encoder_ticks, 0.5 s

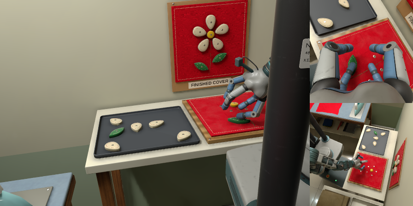R joints 75 -95 15 135 -24 -2 84, 436 103 56, 33 55 -77, 58 -76 -30, 69, tips 0 -44 157, 43 0 157, 0 44 157, -38 0 156. Torso joints 538. Camera -361 307 409, 92 8 -38, 5 -100 -8
2905,969,2220,3579,1773,2023,3004,69,0,-44,157,43,0,157,0,44,157,-38,0,156,538

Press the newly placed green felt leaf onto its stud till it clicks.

2906,973,2277,3597,1768,1959,2971,69,0,-43,157,44,0,157,0,44,157,-52,0,159,538
